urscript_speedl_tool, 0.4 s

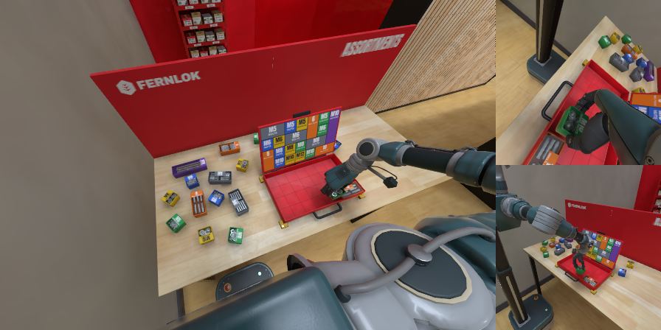R 355 611 301, 29 95 10, -90 31 -32, 48, tips 16 15 124, 24 78 125, 7 78 125, -10 42 56, -22 42 51. Base. Head -20 55. Camera 710, 0 82 57, 100 0 0

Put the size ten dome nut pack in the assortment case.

speedl(in_tool([0.002, 0.008, 0.016, 0.02, 0.01, 0.00]), a=5)
rq_move(165)
set_thumb([0.000, 0.000, 0.000])
set_index([0.000, 0.000, 0.000])
set_middle([0.000, 0.000, 0.000])
set_ring([0.000, 0.000, 0.000])
set_little([0.000, 0.000, 0.000])
set_base([0.000, 0.000, 0.000])
set_head([0.00, 0.00])
